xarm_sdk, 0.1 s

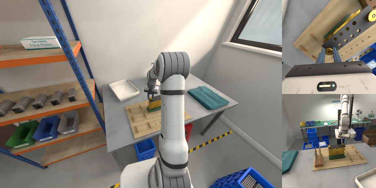R 590 -84 1001, 0 0 -100, -48 -88 0, 24. Base. Camera 7 131 1559, 75 -17 -64, -22 -98 0
arm.set_servo_cartesian([589.9, -84.3, 1000.8, -180.0, -0.2, -28.9])
arm.set_gripper_position(188)
base.move(0.0, 0.0, 0.0)

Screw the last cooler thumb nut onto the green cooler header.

arm.set_servo_cartesian([589.1, -84.1, 995.6, -180.0, -0.2, -28.9])
arm.set_gripper_position(123)
base.move(-0.1, 0.0, 0.0)
